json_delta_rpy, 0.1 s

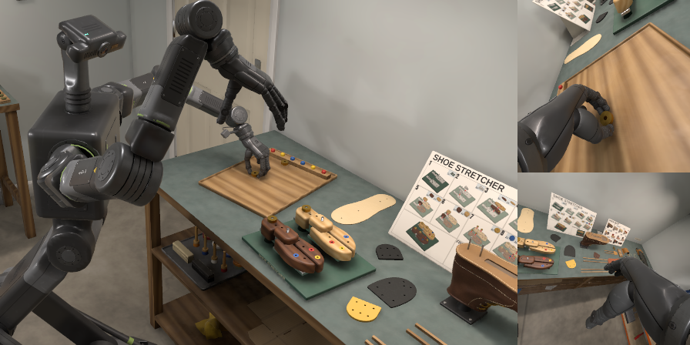R 422 -305 579, 0 0 -100, 100 0 0, 96, tips 15 -12 123, 21 106 124, 4 106 125, -13 107 122, -28 104 102. L 496 506 21, 0 0 -100, -85 53 0, 26, tips 15 -24 124, 23 -65 125, 7 -65 125, -10 -40 66, -21 -39 60. Base. Camera 364 -1353 1022, 7 88 -47, 100 -5 6

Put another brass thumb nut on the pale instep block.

{"left": {"grip": 0.08, "thumb": {"thumb_x": -0.3, "thumb_y": -2.3, "thumb_z": -0.1}, "index": {"index_x": 0.1, "index_y": 1.3, "index_z": -0.1}, "ring": {"ring_x": 0.0, "ring_y": 0.0, "ring_z": -1.0}, "little": {"little_x": 0.0, "little_y": 0.0, "little_z": -1.0}}}
